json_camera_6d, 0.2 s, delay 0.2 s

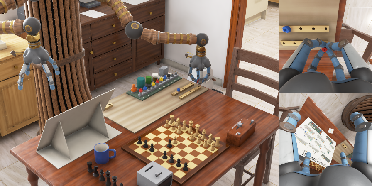R -504 -70 2060, 1 87 50, 70 -36 62, 195, tips 0 -110 179, 109 0 179, 0 109 179, -109 0 179. L 381 -78 2620, 1 87 49, -1 -49 87, 14, tips 0 14 175, 16 5 174, -3 -20 176, -16 0 175. Base. Camera 2042, -1 -87 -49
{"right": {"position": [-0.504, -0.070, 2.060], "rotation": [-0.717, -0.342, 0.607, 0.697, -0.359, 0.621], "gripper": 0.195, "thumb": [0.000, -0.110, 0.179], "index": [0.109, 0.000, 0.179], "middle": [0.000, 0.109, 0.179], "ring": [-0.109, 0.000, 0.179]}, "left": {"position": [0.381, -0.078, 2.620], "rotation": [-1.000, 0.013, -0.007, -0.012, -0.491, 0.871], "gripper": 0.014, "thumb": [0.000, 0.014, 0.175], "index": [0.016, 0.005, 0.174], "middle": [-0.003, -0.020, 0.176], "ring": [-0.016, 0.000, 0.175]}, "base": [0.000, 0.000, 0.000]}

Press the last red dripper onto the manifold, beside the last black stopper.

{"right": {"position": [-0.503, -0.069, 2.060], "rotation": [-0.717, -0.341, 0.608, 0.697, -0.358, 0.621], "gripper": 0.195, "thumb": [0.000, -0.110, 0.179], "index": [0.109, 0.000, 0.179], "middle": [0.000, 0.109, 0.179], "ring": [-0.109, 0.000, 0.179]}, "left": {"position": [0.322, -0.123, 2.641], "rotation": [-0.999, 0.026, -0.031, -0.039, -0.490, 0.871], "gripper": 0.000, "thumb": [0.000, 0.003, 0.168], "index": [0.000, 0.000, 0.164], "middle": [-0.001, 0.004, 0.162], "ring": [0.004, 0.000, 0.162]}, "base": [0.000, 0.000, 0.000]}
